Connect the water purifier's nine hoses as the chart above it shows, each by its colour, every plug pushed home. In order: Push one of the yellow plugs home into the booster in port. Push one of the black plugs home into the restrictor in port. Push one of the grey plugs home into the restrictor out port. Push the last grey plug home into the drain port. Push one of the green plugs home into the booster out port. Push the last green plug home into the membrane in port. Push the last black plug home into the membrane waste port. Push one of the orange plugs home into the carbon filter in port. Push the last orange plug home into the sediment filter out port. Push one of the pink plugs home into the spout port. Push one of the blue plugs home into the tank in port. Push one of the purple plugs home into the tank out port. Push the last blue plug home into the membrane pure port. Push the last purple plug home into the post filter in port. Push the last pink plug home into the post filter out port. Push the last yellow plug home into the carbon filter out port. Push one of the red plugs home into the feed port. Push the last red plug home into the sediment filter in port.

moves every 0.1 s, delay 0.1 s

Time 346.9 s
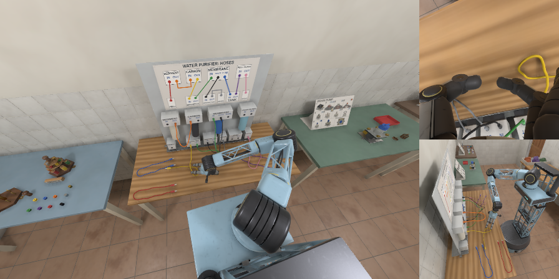C550 R493758383499596527403493522027t500474658i530625657m500524660r470625657e602655376 E484550

R442500519504504499500e437517522
R442500520504504498500e437514519
R443500520505505498500e436511516
R443501521505506499500e436509512
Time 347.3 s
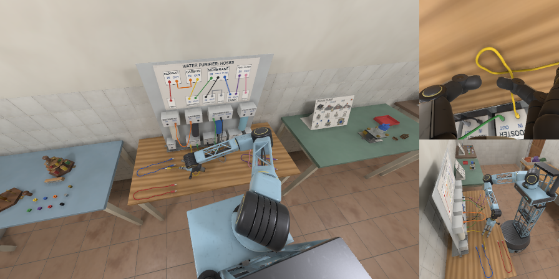C550 R471758390503595531404494528027t500474658i530625657m500524660r470625657e574663387 E484550

R443501522505506499500e436506509
R444501524505507498500e436504506
R444500526505508498500e436504502
R446498527506510498500e436503498
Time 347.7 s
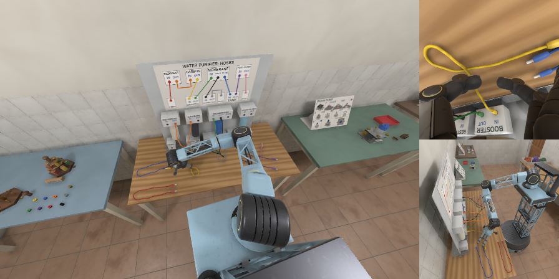C550 R442758401511592537408496538027t500474658i530625657m500524660r470625657e545666392 E484550

R449496529506513498500e436501495
R456494533507518498500e438499492
R465491536507524498500e442498489
R478496530506522499500e455501488
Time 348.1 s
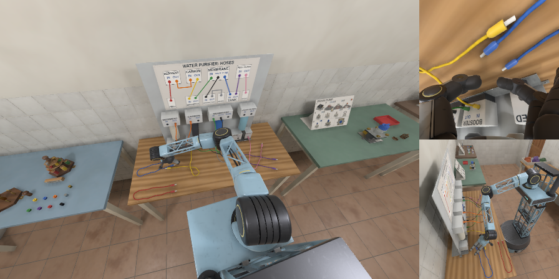C550 R421756414523589540418496557027t500474658i530625657m500524660r470625657e517666390 E484550

R491508518505514500500e474505491
R499512510503507500500e489507494
hold
hold
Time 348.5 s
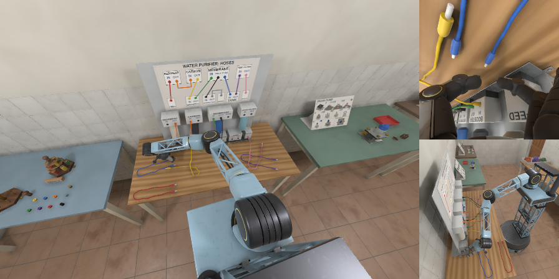C550 R415758422534586537434494575027t500474658i530625657m500524660r470625657e502669385 E484550

hold
hold
hold
hold
